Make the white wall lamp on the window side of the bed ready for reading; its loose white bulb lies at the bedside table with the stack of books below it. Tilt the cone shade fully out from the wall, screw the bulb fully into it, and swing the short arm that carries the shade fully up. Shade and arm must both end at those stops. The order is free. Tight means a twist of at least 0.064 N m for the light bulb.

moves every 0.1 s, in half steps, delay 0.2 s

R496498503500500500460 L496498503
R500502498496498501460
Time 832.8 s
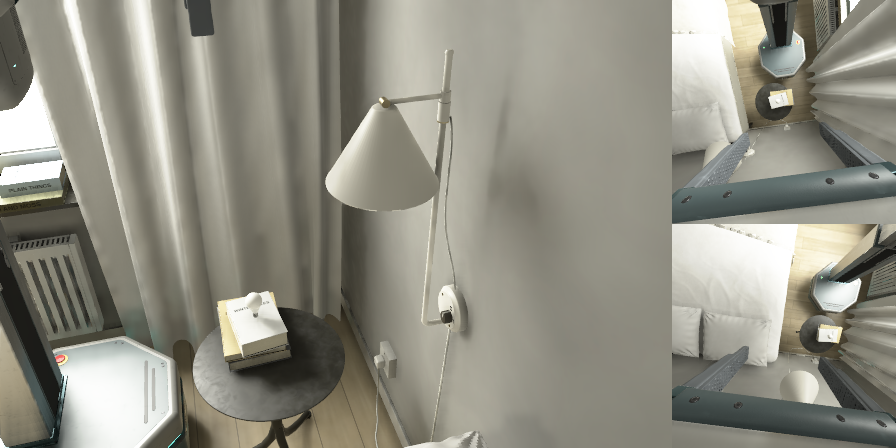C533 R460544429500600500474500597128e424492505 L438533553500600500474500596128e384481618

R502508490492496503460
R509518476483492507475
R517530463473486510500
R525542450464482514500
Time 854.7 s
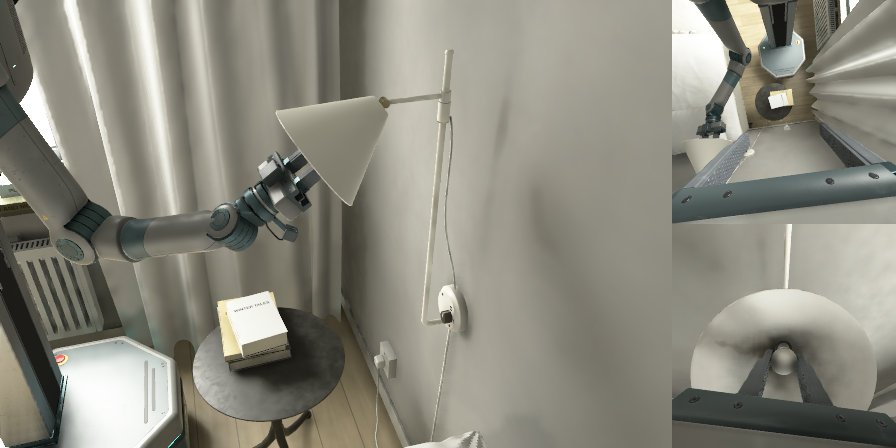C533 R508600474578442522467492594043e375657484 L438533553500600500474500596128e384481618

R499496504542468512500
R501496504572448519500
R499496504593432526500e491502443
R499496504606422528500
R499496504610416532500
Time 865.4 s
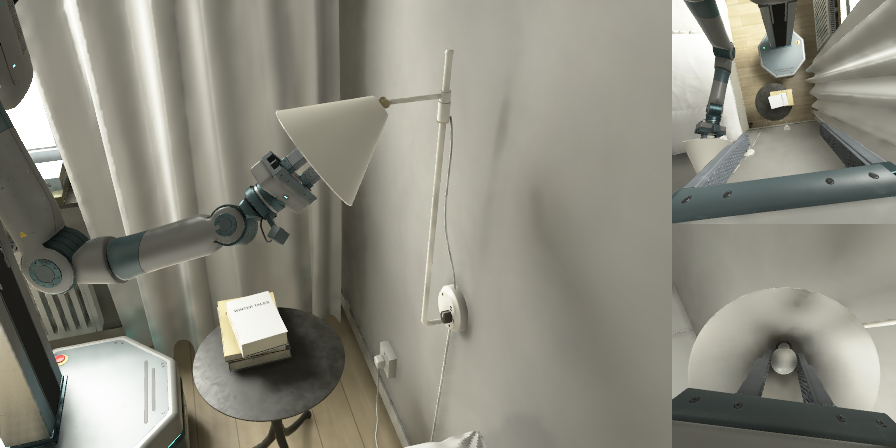C533 R508599474579442522535571561044e372656460 L438533553500600500474500596128e384481618

hold
R496498501506496501500
hold
hold
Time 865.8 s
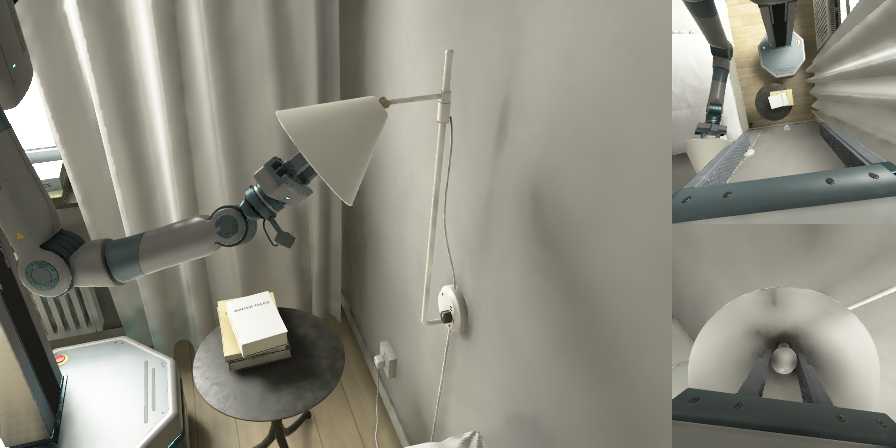C533 R508599474578442523525563574043e372656458 L438533553500600500474500596128e384481618

hold
R496498503500500500514
hold
hold
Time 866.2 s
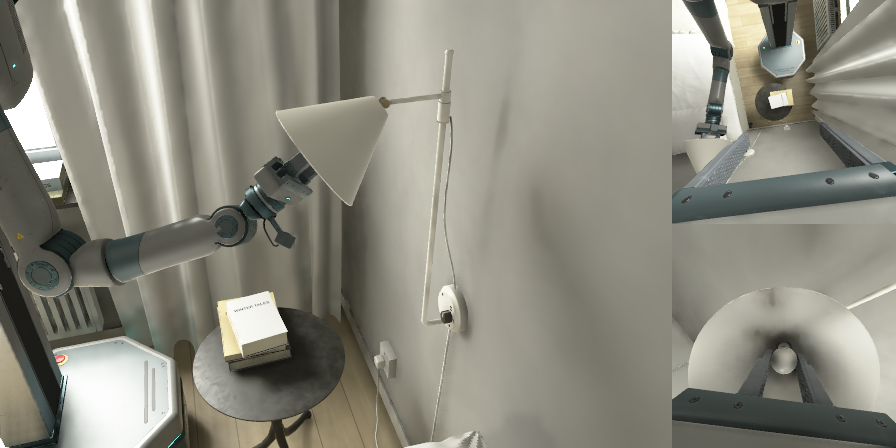C533 R508599474578442522525562574045e372656458 L438533553500600500474500596128e384481618

hold
R488504498
R469518493496502499500
R443538486494504499500
R418556480491506497500
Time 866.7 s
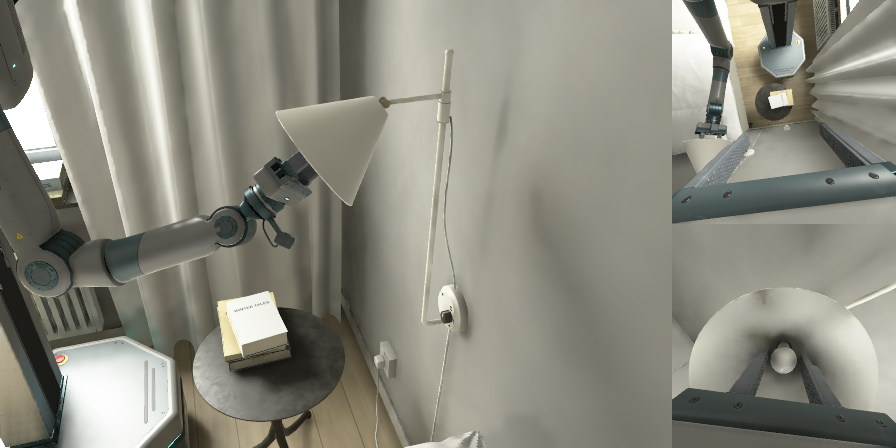C533 R507600474579442522525563574057e370656458 L438533553500600500474500596128e384481618

R407572488487508496500
R408584508485510494500
R434588543485512494500
R465584578485512494500
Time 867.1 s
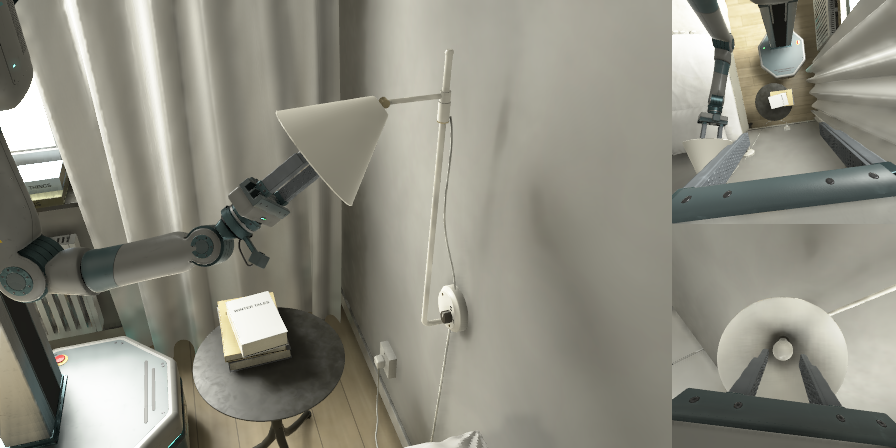C533 R494611471579443523529567569057e356660460 L438533553500600500474500596128e384481618

R496578606485512496500
R510572620485510496500
R521564622485510496500
R530552619483510495500e543490619
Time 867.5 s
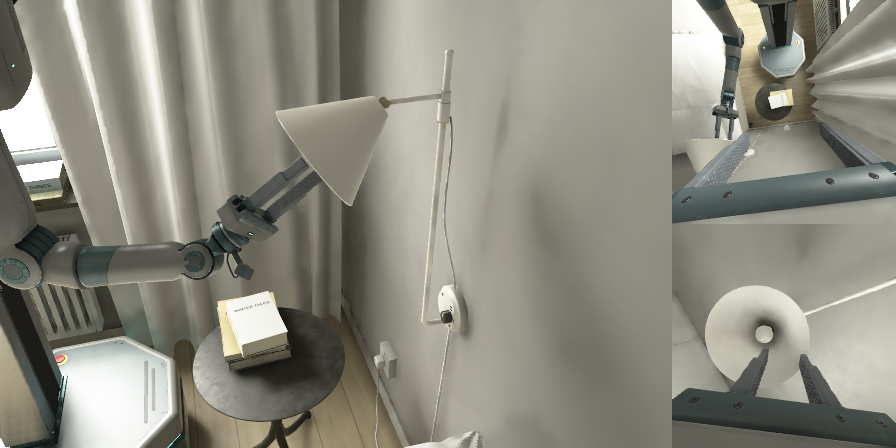C533 R491625486579442522535571561057e352662476 L438533554500600500474500596128e384481618

R543524595483512495500
R557490554485512496500
R553468504488510498500
R534464456
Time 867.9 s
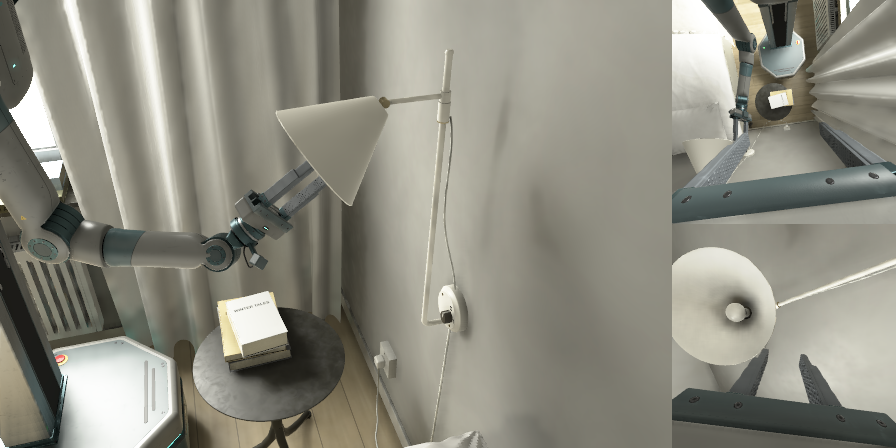C533 R497630501578442522541575552057e359660492 L438533554500600500474500597128e384481618

R515476425
R504486408
R507486402
R513488401
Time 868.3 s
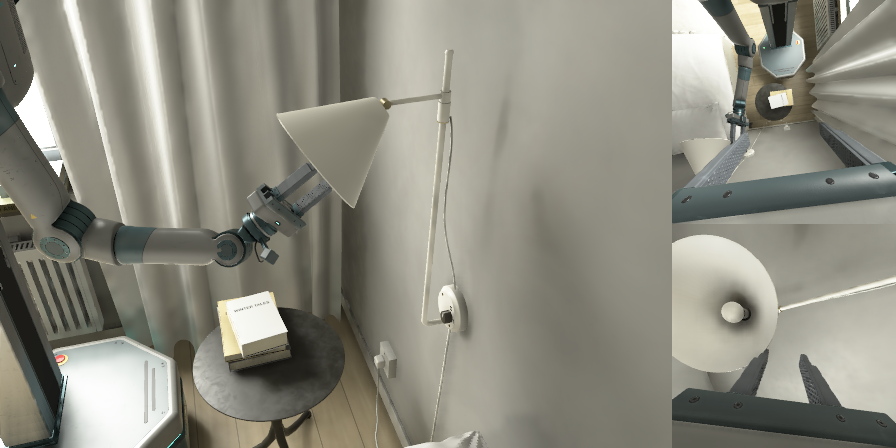C533 R501627493579442522543577548056e363660487 L438533554500600500474500596128e384481618

R519490402
R526492403
R529492411
R529494423
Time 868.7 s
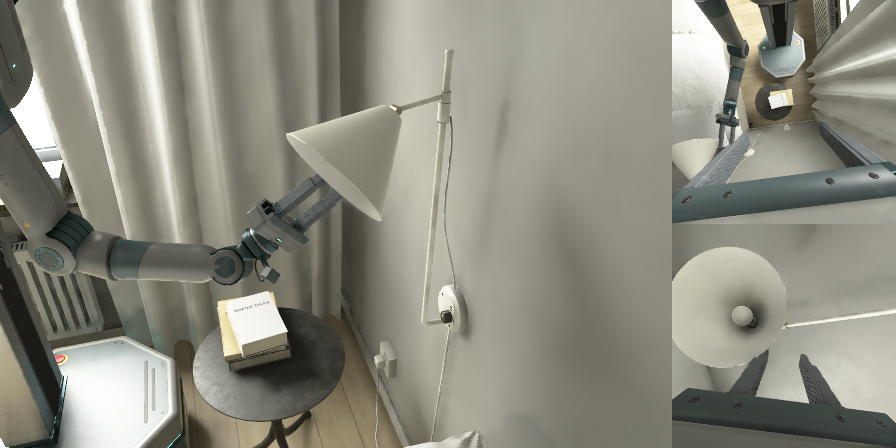C533 R504626478579442522543577548056e367659476 L438533553500600500474500596128e384481618

R522494444
R513494468
hold
hold
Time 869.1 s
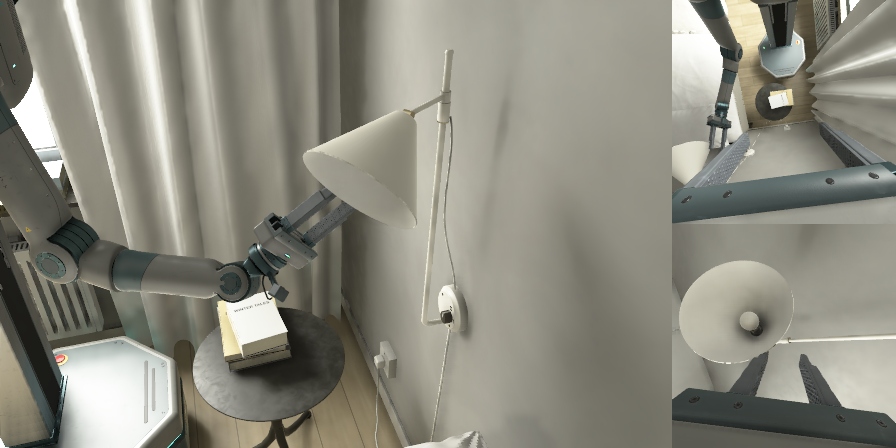C533 R508626468579442522543577548056e372658470 L438533553500600500474500596128e384481618

hold
R498494498
hold
R501494494
R502494490
R506494487
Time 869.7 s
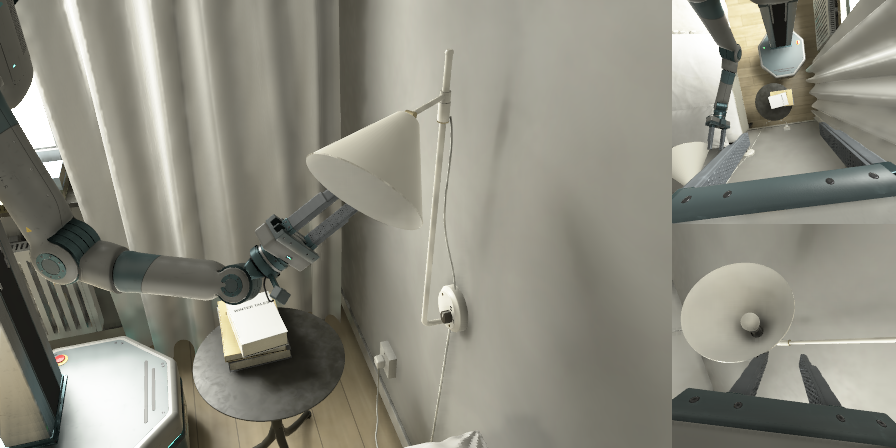C533 R509626467579442522543577548056e372658469 L438533553500600500474500596128e384481618

R506494487
R506494485
R506494485
R508494485
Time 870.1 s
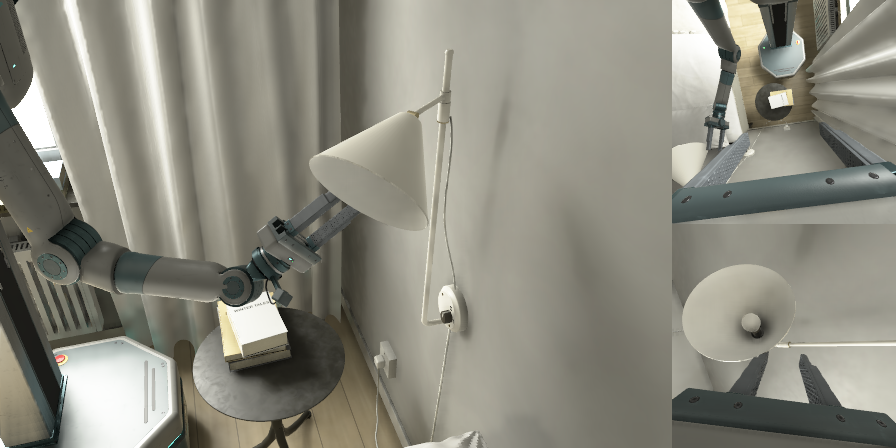C533 R510626465579442522543577548056e373657468 L438533553500600500474500596128e384481618

R508496487
R508496487
R508496487
R512496484
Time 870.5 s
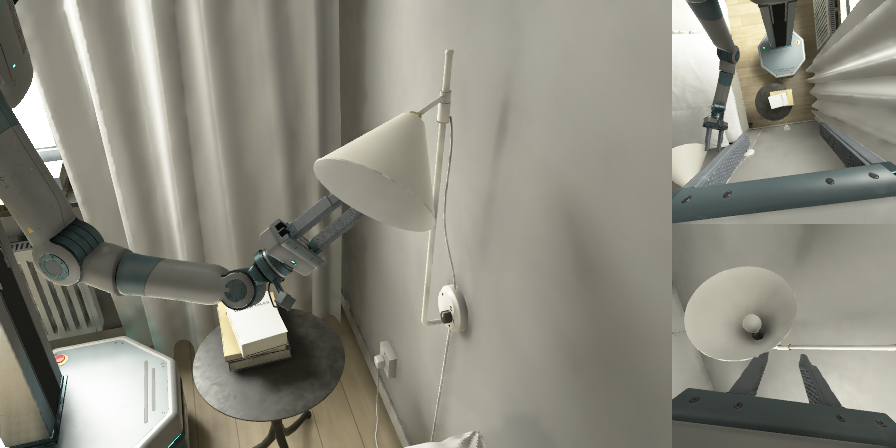C533 R511626464578442522543577548057e375656467 L438533553500600500474500596128e384481618

R515496481
R498498500502500502500
hold
hold
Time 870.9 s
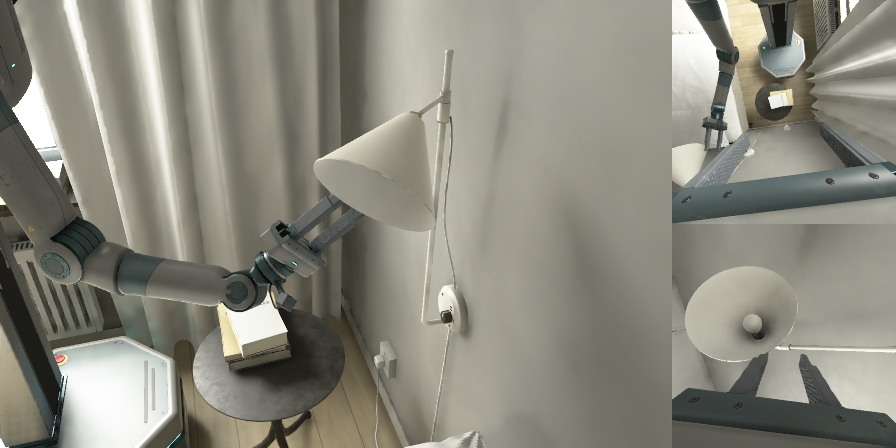C533 R511626464578441523544577547056e376656467 L437533554500600500474500596128e384481618

L496498499
hold
R500496498 L494498503
R497492494
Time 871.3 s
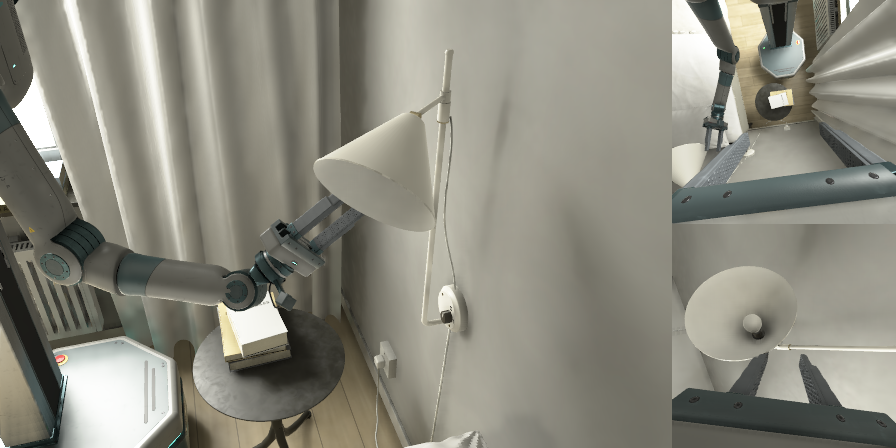C533 R511626464578442522544577547057e375656467 L438533553500600500474500597128e384481618

R491488491 L498498500
R487488494
R484496502
R474514514
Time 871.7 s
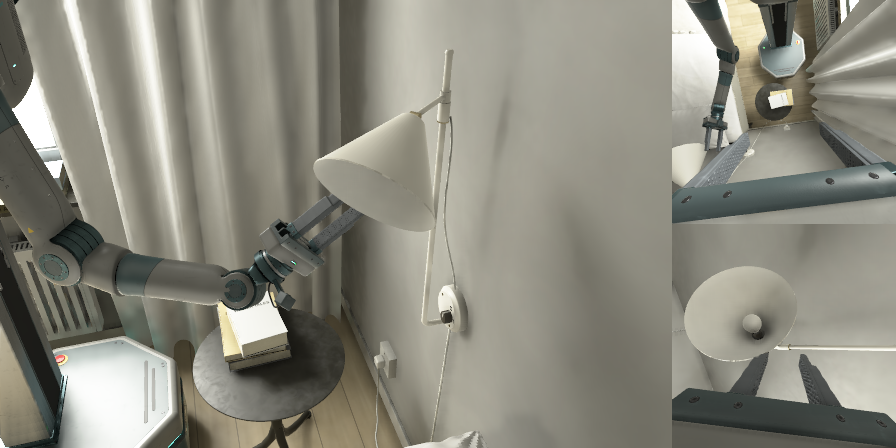C533 R511626464579443523542577547056e374657466 L438533554500600500474500596128e384481618

R458542527
R441568535
R426582532
R417586525
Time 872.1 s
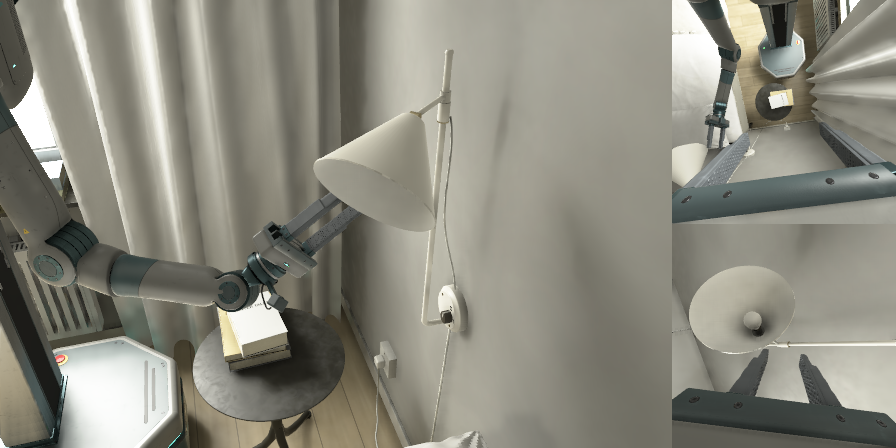C533 R505631466579442522543577548057e369658470 L438533553500600500474500597128e384481618

R411582514
R422566508e449510522
R448540504e470506517
Re490502512
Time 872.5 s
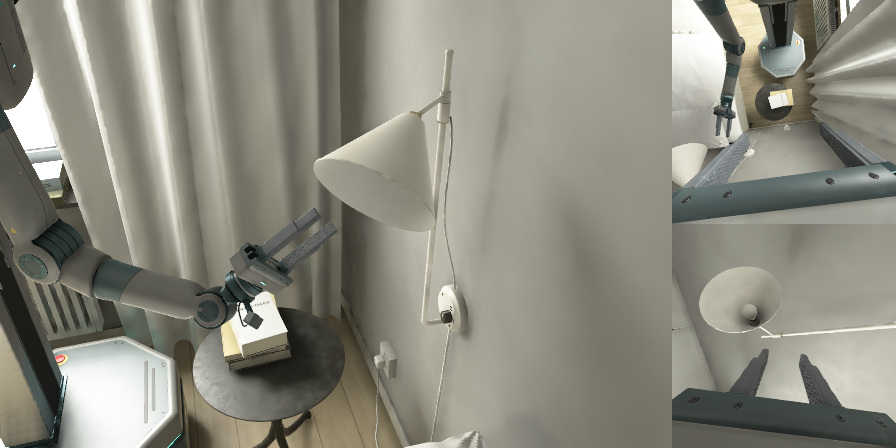C533 R492645469579442522543577548057e359661474 L438533554500600500474500596128e384481618

R492504501
hold
R498498502
hold
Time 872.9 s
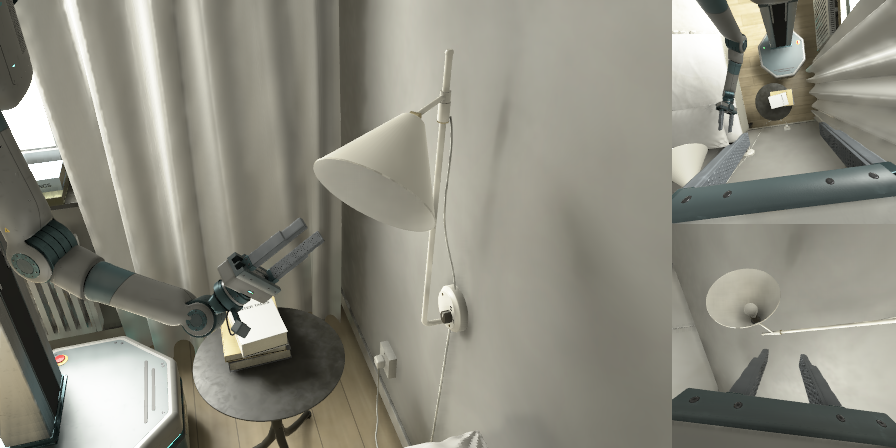C533 R490647469579442522543577548057e357661475 L438533553500600500474500596128e384481618

hold
hold
hold
hold
hold
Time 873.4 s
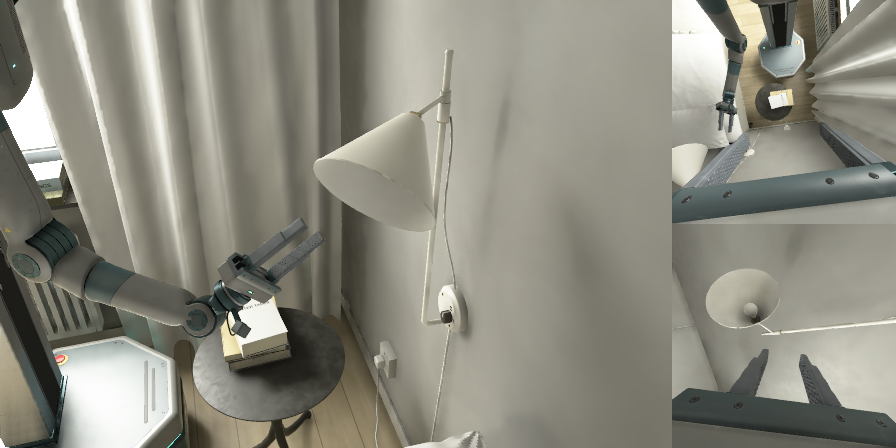C533 R489647469579442522543577548057e357661475 L438533553500600500474500596128e384481618

hold
hold
hold
hold
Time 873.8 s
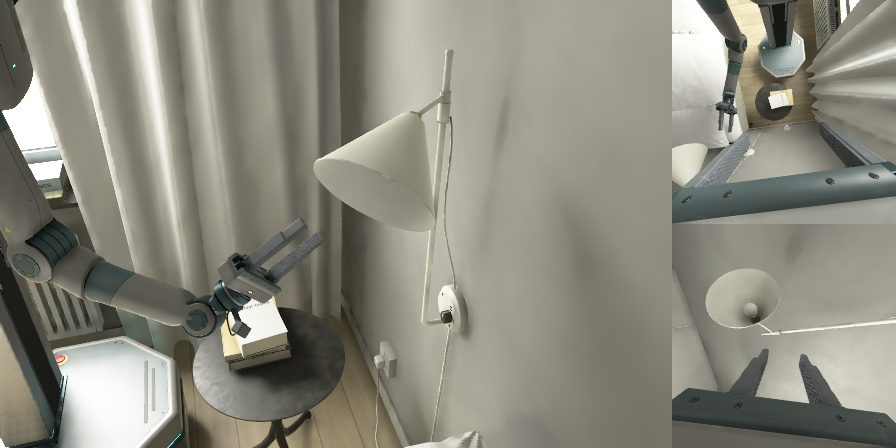C533 R489647469579442522543577548057e357661475 L438533553500600500474500596128e384481618

hold
hold
hold
hold
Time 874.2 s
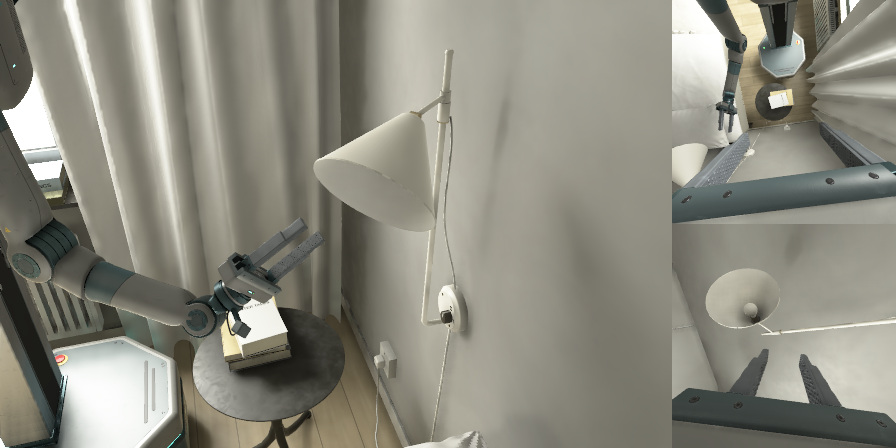C533 R489647469579442522543577548057e357661475 L438533553500600500474500596128e384481618

done
